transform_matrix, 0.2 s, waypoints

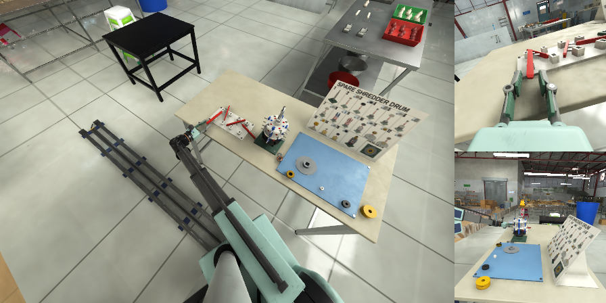R 209 834 18, 97 23 -2, 22 -95 -20, 32. Base. Camera -10 226 783, 26 42 -87, 85 -53 0
matrix: 0.062 0.221 0.973 0.209 -0.191 -0.954 0.229 0.834 0.980 -0.200 -0.017 0.018; gripper: 0.032
base: 0.000 0.000 0.000

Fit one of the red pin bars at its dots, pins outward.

matrix: 0.063 0.222 0.973 0.212 -0.191 -0.954 0.230 0.836 0.980 -0.200 -0.017 0.017
